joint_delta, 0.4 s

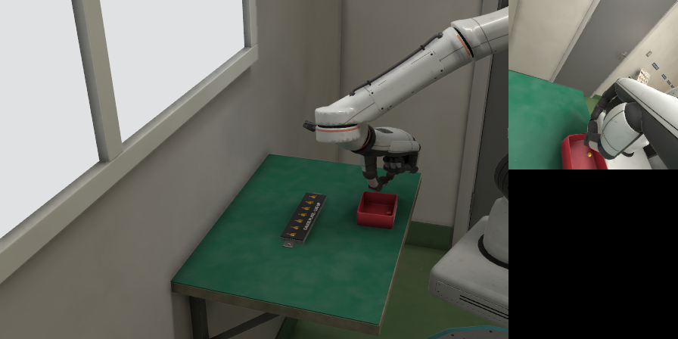R joints -46 2 120 -73 130 104, 336 111 57, -5 -25 -97, -18 -95 26, 0, tips 25 54 154, 26 79 157, 9 63 91, -14 60 81, -31 59 74. Torso joints 317. Camera -288 1255 767, 60 -65 -46, -75 -66 -4

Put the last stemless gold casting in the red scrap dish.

R444562455487565500500t501504498i501496498m500501499r500501498l500501499
